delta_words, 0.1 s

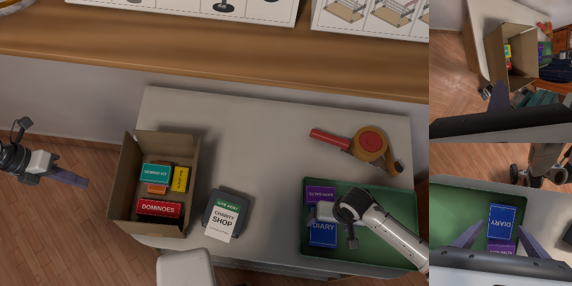R 343 1179 226, 0 100 0, -99 0 14, 97. L -337 989 296, 57 82 -6, 81 -58 -9, 0. Base. Camera 1239, 1 92 38, 100 -1 0

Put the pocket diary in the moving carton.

R down 12 L down 1 B500500500
